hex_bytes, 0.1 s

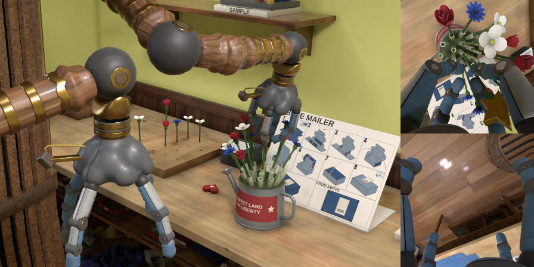R -138 489 855, 0 100 0, 49 0 87, 195, tips 0 -110 179, 109 0 179, 0 109 179, -109 0 179. L 206 531 1487, -11 95 30, -90 -22 37, 23, tips 0 21 179, 21 0 179, 0 -21 179, -21 0 179. Camera 816, 1 34 94, 100 -2 0

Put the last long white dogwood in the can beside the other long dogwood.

80080080080080080000080080080080080080080080080080080080086079E7A9800800800E33800800800800800800800800800800800800
